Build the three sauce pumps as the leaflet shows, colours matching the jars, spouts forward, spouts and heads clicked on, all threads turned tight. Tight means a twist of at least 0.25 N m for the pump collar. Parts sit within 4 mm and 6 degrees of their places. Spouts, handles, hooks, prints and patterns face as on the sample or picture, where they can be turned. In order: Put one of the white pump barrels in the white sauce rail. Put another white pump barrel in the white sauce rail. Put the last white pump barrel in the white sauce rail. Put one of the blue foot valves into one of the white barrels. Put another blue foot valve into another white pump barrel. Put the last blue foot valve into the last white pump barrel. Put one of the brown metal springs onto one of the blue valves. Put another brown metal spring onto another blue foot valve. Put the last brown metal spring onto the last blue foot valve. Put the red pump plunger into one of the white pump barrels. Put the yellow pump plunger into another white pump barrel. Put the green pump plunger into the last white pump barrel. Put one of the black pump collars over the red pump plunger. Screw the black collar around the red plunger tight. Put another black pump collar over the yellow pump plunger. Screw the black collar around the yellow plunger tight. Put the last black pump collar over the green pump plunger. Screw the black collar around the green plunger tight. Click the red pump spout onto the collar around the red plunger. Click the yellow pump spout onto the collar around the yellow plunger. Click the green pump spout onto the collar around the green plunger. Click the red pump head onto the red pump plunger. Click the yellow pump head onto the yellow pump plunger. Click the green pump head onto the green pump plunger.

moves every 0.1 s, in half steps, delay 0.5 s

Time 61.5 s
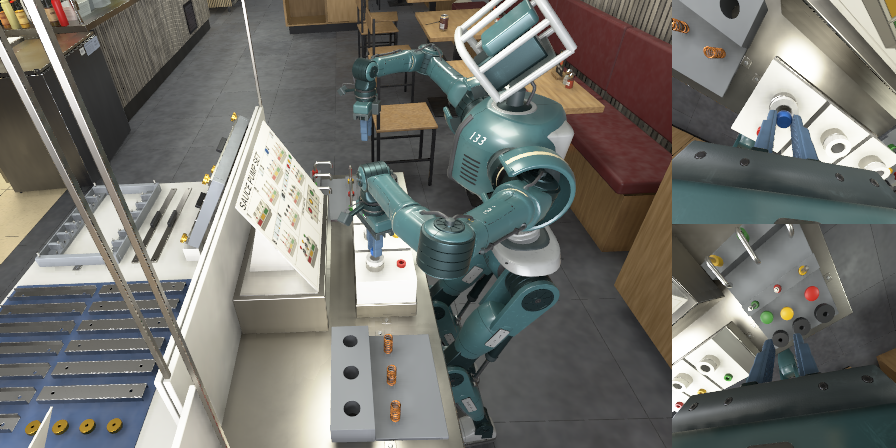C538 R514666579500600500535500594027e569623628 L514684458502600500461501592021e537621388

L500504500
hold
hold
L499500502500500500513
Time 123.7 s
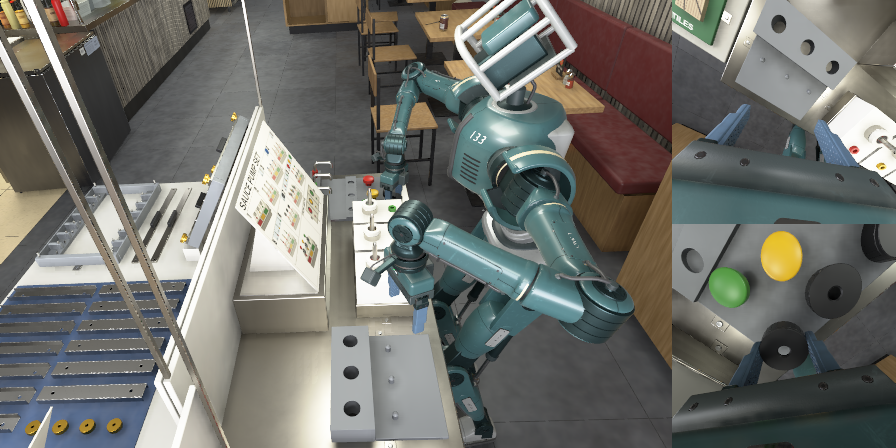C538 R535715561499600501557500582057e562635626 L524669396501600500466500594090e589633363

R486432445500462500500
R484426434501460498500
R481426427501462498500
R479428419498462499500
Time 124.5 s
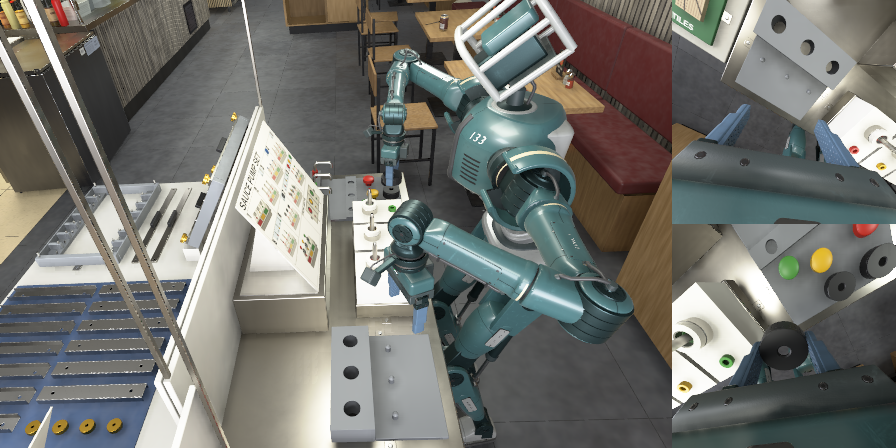C538 R531684543499600501527499596057e543619613 L524669396500600500466500594090e589633363

R478486414497464501500e455488420
R475492404500462500500
R473496396500462500500
R472500393500462500500
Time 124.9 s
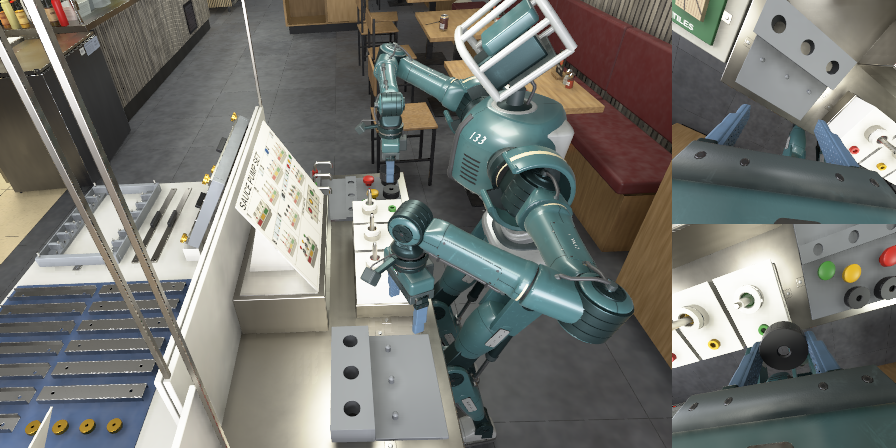C538 R527672527499600501505499600057e534612601 L524669396501600500466500594090e589633363

R474502394497462501500
R474502391497462501500
R472500393499462502500e492504396
R474500401499464502500
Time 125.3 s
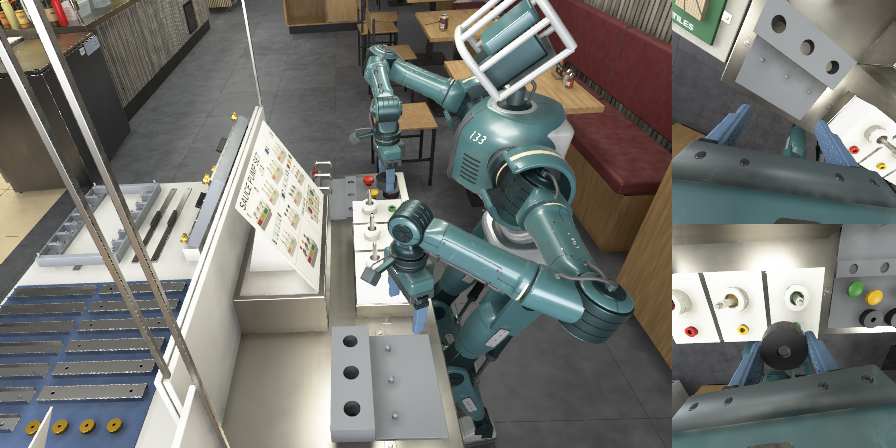C538 R523669509499600501478499598057e524609583 L524669396501600500466500594090e589633363

R478500414499468502500
R483502436497472501500
R487502455497476501500
R489506466499482502500 L500500500
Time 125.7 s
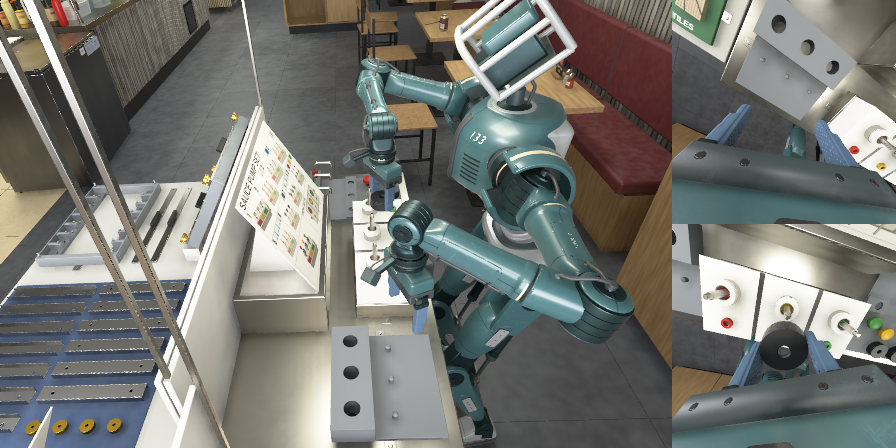C538 R518669485500600501451499587057e518612560 L524669396501600500466500594090e589633363

R490512467500488500500
R493518474500490500500
R494518484500492500500
R497512493
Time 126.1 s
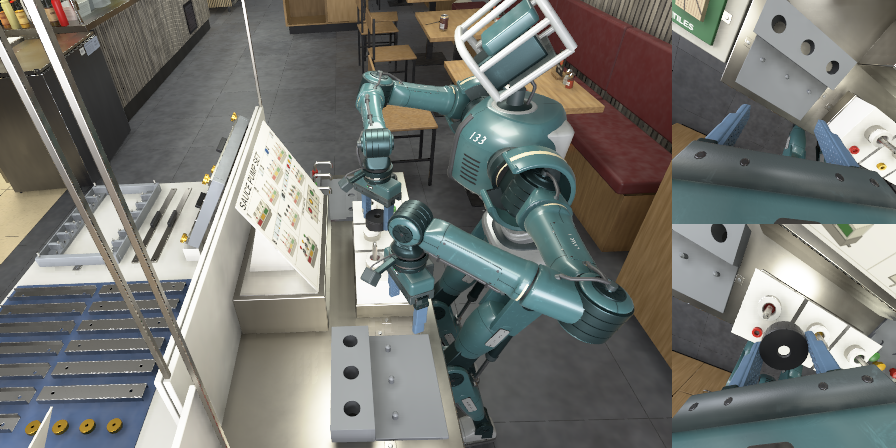C538 R513669465499600500429499571057e519614539 L524669396501600500466500594090e589633363

hold
hold
hold
hold
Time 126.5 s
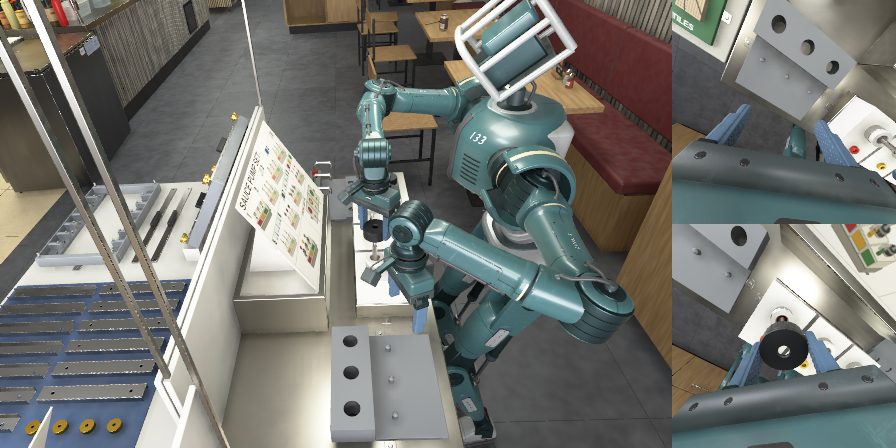C538 R512672459499600500423499564057e520617533 L524669396501600501466500594090e589633363

R500514500
R500526500
R500532500
R500534500e498510499
R501536498
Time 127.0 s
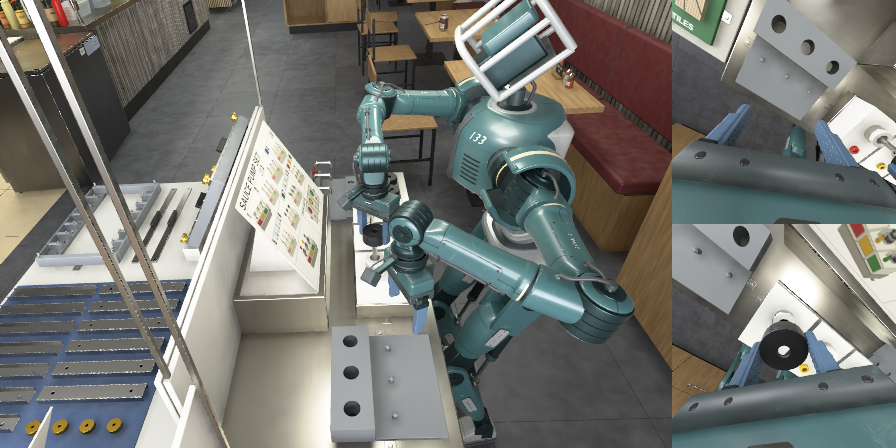C538 R512673458499600500422499563057e520617533 L524669396501600501466500594090e589633363

R501538498
R500544500
R499546502
R500536500
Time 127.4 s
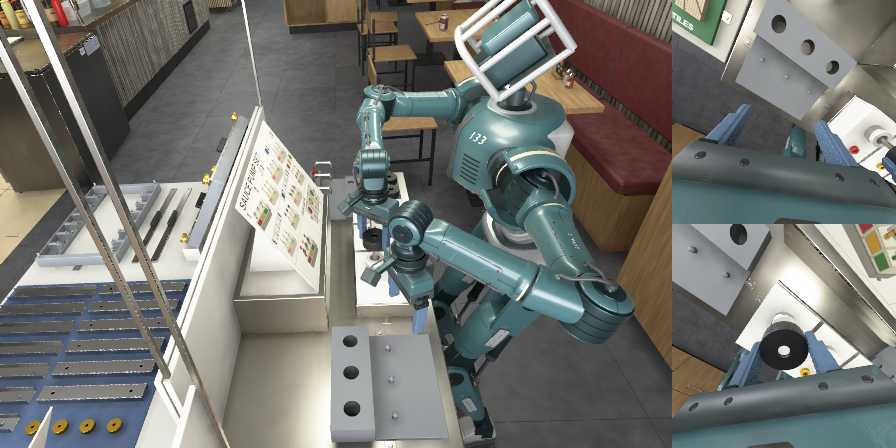C538 R511677458499600500422499563057e520620533 L524669396501600501466500594090e589633363

R500524500
R500510500
hold
hold
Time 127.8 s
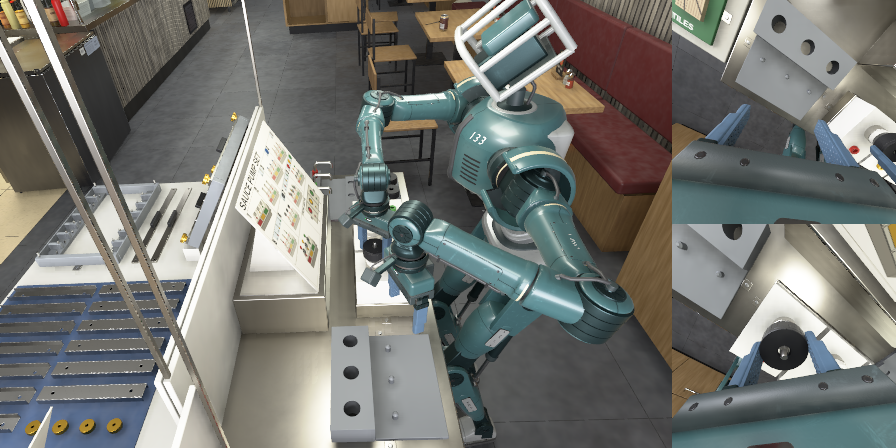C538 R511687458499600501422499563057e519625532 L524669396501600501466500594090e589633363

R500504500500522500500
R500504500500548500500
R500506500500572500500e501492498
R500506500500588500500
